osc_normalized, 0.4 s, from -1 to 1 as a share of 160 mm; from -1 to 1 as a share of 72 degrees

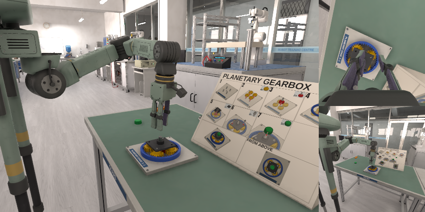R 568 -265 100, -4 8 -100, 92 39 0, 36. Base. Camera 232 -858 354, 47 84 -27, 87 -49 0

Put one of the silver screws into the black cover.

[0.333, 0.559, 0.003, -0.010, -0.006, 0.300, 0.60, 0.000, 0.000, 0.000]
